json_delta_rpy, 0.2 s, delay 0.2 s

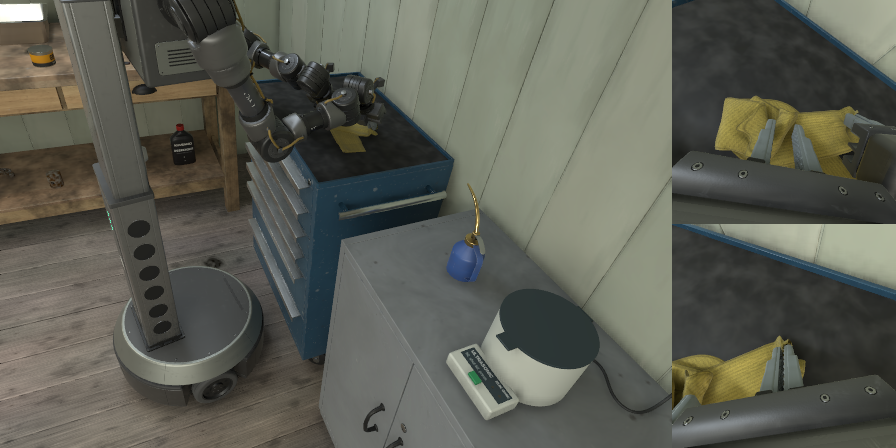R 641 -141 619, 56 24 -79, 48 -87 8, 3. L 552 -53 640, 61 27 -75, 40 -92 0, 24. Base. Camera -245 -1199 1343, 46 61 -64, 84 -53 9

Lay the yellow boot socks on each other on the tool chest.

{"right": {"grip": 0.00}, "left": {"position": {"x": -12.8, "y": 27.1, "z": 15.4}}}
